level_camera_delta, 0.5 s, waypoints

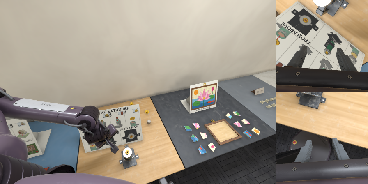R 94 678 19, -28 88 38, 81 0 59, 46. L -151 600 231, 8 95 29, -73 25 -63, 68. Base. Head 14 45. Camera 822, 0 71 71, 100 0 0

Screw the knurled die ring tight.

done
